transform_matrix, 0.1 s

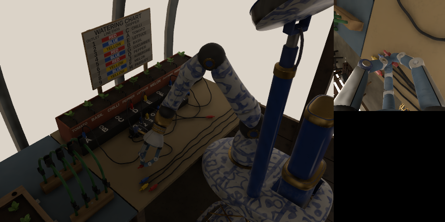R 375 313 56, 0 62 -79, -11 -78 -61, 1, tips 0 -2 144, 10 5 146, -11 4 146. Base. Camera -322 887 1037, 55 -57 -62, -73 -68 -1
matrix: 0.994 -0.106 0.002 0.375 -0.084 -0.783 0.617 0.313 -0.064 -0.614 -0.787 0.056; gripper: 0.001; thumb: 0.000 -0.002 0.144; index: 0.010 0.005 0.146; middle: -0.011 0.004 0.146
base: 0.000 0.000 0.000

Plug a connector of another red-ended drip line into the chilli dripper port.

matrix: 1.000 -0.026 0.006 0.392 -0.024 -0.791 0.611 0.322 -0.011 -0.611 -0.791 0.046; gripper: 0.014; thumb: 0.000 0.012 0.134; index: -0.016 -0.009 0.127; middle: 0.014 -0.008 0.127
